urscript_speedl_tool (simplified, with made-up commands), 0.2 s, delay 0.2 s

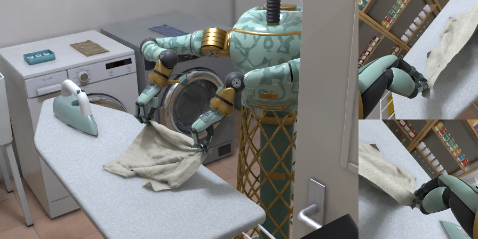R -131 658 1402, 0 100 0, -82 0 -57, 0, tips 12 41 101, 19 46 105, 4 47 103. L 26 658 1208, -1 100 0, 90 1 44, 0, tips 15 -32 103, 18 -42 105, 4 -35 104. Camera 1642, -2 42 91, 100 6 0

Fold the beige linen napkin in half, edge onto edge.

right: speedl(in_tool([0.017, -0.025, -0.175, 0.00, 0.00, -0.07]), a=5)
right: rq_move(255)
right: set_thumb([0.000, 0.000, 0.000])
right: set_index([0.000, 0.000, 0.000])
right: set_middle([0.000, 0.000, 0.000])
left: speedl(in_tool([-0.014, 0.044, -0.178, 0.01, 0.00, -0.08]), a=5)
left: rq_move(255)
left: set_thumb([0.000, 0.000, 0.000])
left: set_index([0.000, 0.000, 0.000])
left: set_middle([0.000, 0.000, 0.000])
